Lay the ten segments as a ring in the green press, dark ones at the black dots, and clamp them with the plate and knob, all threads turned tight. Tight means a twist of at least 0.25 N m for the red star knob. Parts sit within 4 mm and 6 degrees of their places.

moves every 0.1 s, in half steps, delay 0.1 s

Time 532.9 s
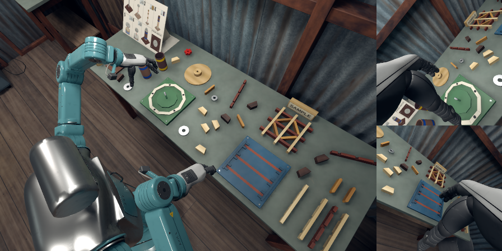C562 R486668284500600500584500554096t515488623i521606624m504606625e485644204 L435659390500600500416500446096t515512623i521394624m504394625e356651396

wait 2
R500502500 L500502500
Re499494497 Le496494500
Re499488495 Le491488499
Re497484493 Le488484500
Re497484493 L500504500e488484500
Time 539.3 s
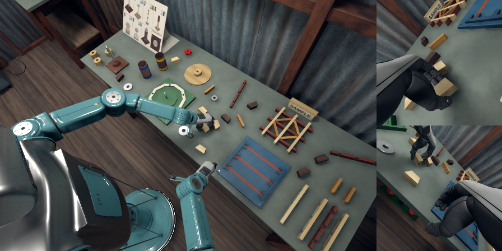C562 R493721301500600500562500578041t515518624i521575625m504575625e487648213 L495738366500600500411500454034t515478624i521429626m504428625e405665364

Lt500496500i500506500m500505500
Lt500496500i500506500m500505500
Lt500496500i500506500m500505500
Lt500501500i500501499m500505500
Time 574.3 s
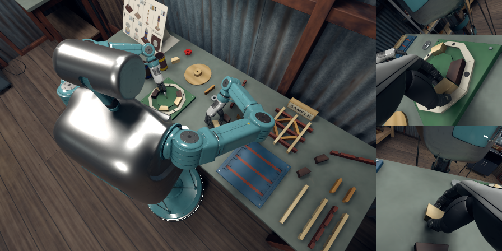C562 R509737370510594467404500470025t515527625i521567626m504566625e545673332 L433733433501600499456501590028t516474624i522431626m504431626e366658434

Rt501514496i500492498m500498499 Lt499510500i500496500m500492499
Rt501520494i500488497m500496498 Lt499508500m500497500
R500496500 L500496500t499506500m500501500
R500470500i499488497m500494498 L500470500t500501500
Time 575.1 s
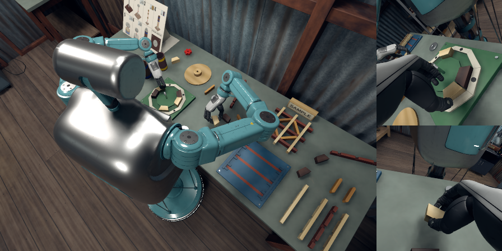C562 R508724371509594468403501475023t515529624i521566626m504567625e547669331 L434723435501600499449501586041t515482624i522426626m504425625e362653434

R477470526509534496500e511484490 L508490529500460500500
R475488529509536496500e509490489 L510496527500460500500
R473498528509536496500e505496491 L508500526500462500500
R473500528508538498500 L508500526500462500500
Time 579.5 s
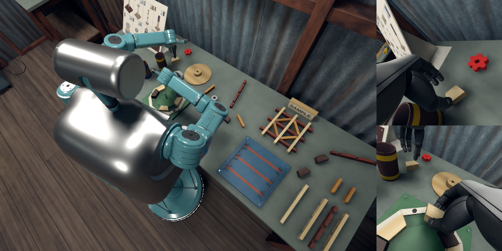C562 R454723431466593515569514571022t516529624i522566625m505566625e506689357 L452725493501600500532500405041t515481624i522426626m504426625e399654432

R503532499502498497500 L501558503
R502536497 L500562500
R500530496 L500546500
R501520498504500498500 L500526500
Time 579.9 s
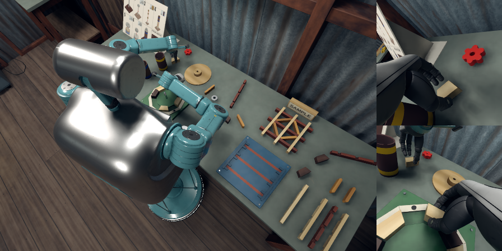C562 R455729430468593515569512572022t516529624i522566625m505566625e506691355 L452735493501600500532500405041t515481624i522426626m504426625e402660430

R503512499508500495500e504502498
R499510497512500488500e501502498
R496510495517502484500e495506497
R495506497512502488500 L500500500
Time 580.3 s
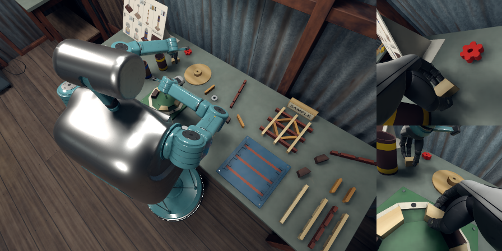C562 R455732430473594521569503572023t516528624i522566625m505566625e507692354 L452737493501600500532500405041t515481624i522426626m504426625e404662429

hold
R500502500
hold
Rt501513497i499491498m500496499 Lt500498500i500504500m500503500
Rt500505499i500497499m500499499 Lt500496500i500506500m500505500
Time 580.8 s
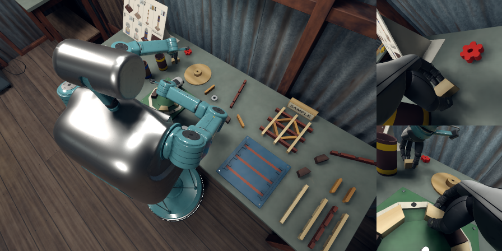C562 R455733430477594525570498572023t516528624i522566625m505566625e506693354 L452737493501600500532500405040t515481624i522426626m504426625e404662429

Rt500499500i500501500m500501500 Lt500496500i500506500m500505500
Rt500499500 Lt500496500i500506500m500505500
Rt500499500i500502500m500502500 Lt500496500i500506500m500505500
Rt500498500i500502500m500503500 Lt500496500i500506500m500505500
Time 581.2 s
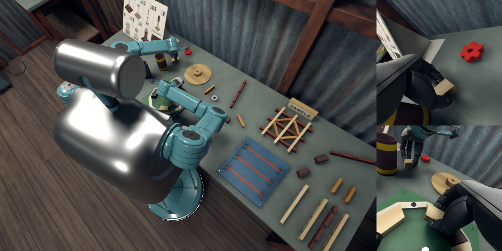C562 R455733430477594525570498572026t516526625i522567625m505567624e506693354 L452737493501600500532500405029t515477624i522433626m504432625e404662429

Rt500494500i500506500m500507501 Lt500496500i500507500m500505500
Rt500493500i500506500m500509501 Lt500501500i499501499m500502500
Rt500495500m499510501 Lt501493498i499506498m500501499
Rm499509501 Lt501485496i499509496m500503498
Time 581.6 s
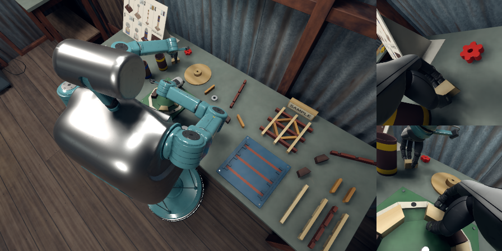C562 R455733430477594525570498572039t515520625i522574625m505574624e506693354 L452737493501600500532500405025t515477624i521437626m504436625e404662429

L500496500t502479495i499513496m500505498
L500470500t502481495e491474511
L501438503e482454517
L499408502e471440520
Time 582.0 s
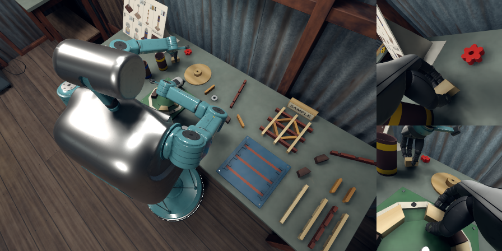C562 R455732430477594525570498572042t515519625i522574625m504578625e506693354 L452733493501600500532500405023t515474624i520437626m504436625e403660430

R502498501m500502502 L501392498e471434517
R502472501 L499386495500506500500
R508446498 L498394487500512500500
R538442491497502498500m500496500 L498426473498524499500
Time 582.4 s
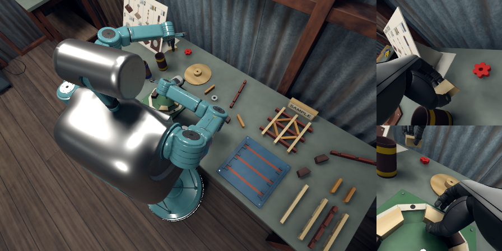C562 R455727430477594525570498572043t515519625i522574625m504580627e507691355 L452708492501600501528501404023t515474624i520437626m504436625e394643435

R574456482494504494500m500495499e556478489 L498462461499534497500
R596476476492504493500e570480477 L498488457501538498500
R602488475490504494500e569484467 L498498457501538498500
R603496473490504494500e566486460 L496502456501540498500
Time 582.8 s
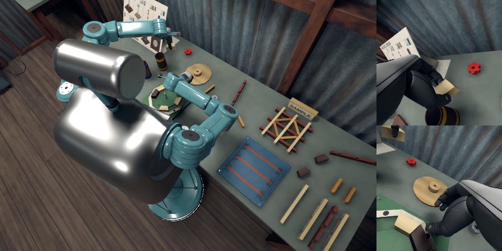C562 R471721426481596521571499570041t516519625i522574625m504575626e516688352 L451703484502600501505501400023t515474624i520437626m504436625e384640436

R603498473490504494500e563482458 L495500457502540497500
R603500473491504492500e559482456 L495500457500538496500
R602500475491504492500e555480456 L498500457499538497500
R602500475491504492500e551478454 L498500457501540498500t501482495
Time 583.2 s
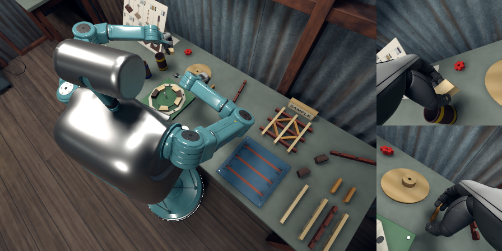C562 R496720419487598514574500568041t515519625i522574625m504575626e533684341 L451703473505600501473503404023t515474624i520437626m504436625e371639436

R603500473492506493500e547476454 L498500457502540497500
R601500472492506493500 L495500457502538497500
R601500472490504494500 L495502457504538498500e466494494
R602500475490504494500 L498502457504538498500e465494493
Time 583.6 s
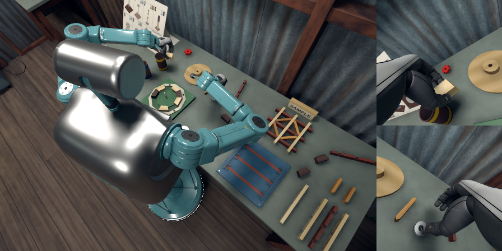C562 R515720414491599509576500565041t516519625i522574625m504575626e540680333 L450703465507600502449505414023t515474624i520437626m504436625e364639435

R602500475491506492500 L498500457501540498500
R603502473492506493500 L495500457501540498500
R600502474492504493500 L495500457504538498500
R586502477492504493500 L498500457504538498500
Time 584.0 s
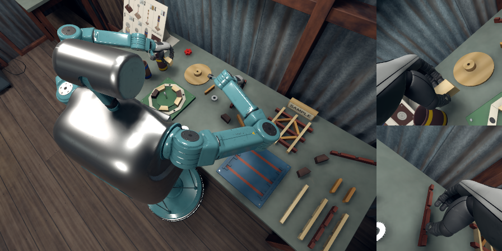C562 R538720408496600503578501562041t515519625i522574625m504575626e547675324 L450703456509600502427508433023t515474624i520437626m504436625e357638434

R564502483494502494500 L498500457504538498500
R536502491498502496500 L495500457504538498500
L496500456504540498500
L496502456504540498500e489486495
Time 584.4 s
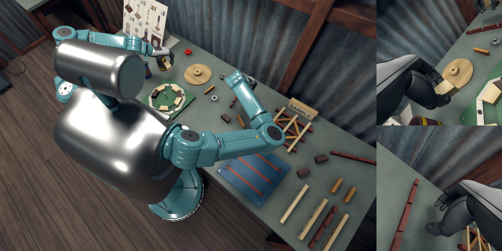C562 R549721405500600500579500561041t516519625i522574625m504575626e550672319 L449703447512599502411512456023t515474624i520437626m504436625e352638432

Re503494502 L499504460505536499500
L499512467504530498500
L498518476503522499500
L498516487
